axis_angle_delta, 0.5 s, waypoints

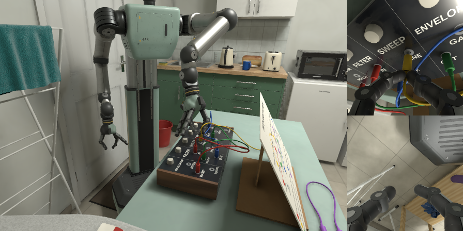R 87 -276 628, 13 -5 -99, 1 100 -5, 25, tips 0 -22 145, 23 102 129, 0 20 147, -23 102 129. L 628 7 913, 47 0 -88, -5 100 -3, 0, tips 0 11 144, 23 -94 136, 0 -7 146, -23 -93 137. Base. Camera 1272 -433 1281, -83 42 -36, 44 90 1

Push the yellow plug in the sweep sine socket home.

right position: 0.1 0.0 0.0; rotation: -0.32 0.94 -0.12 0.1; gripper: 2.5; thumb: 0.0 0.0 0.0; index: 0.0 0.0 0.0; middle: 0.0 0.1 0.0; ring: 0.0 0.0 0.0
left position: -0.1 0.0 -2.2; rotation: 0.45 0.88 -0.14 0.8; thumb: 0.0 -3.1 -1.8; index: 0.0 1.3 0.8; middle: 0.0 4.1 -3.3; ring: 0.0 0.8 0.5
base: 0.0 0.0 0.0
